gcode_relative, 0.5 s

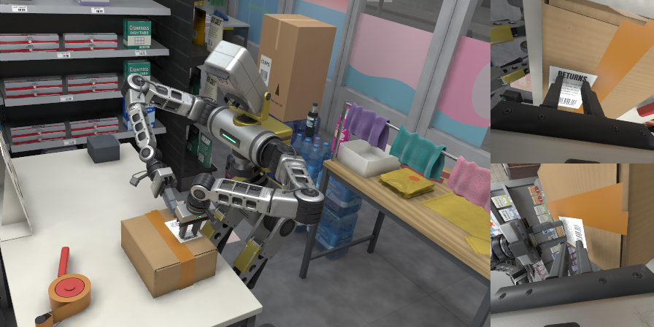R 380 84 143, 6 87 -49, -4 -49 -87, 14. L 389 191 120, -2 -31 -95, 100 -7 0, 33. Base. Camera 1025 1114 956, -59 -66 -46, -78 62 12

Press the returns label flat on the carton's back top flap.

T1 G91 G1 X1.7 Y16.4 Z-2.4 A-2.6 B0.2 C0.0 S7.0
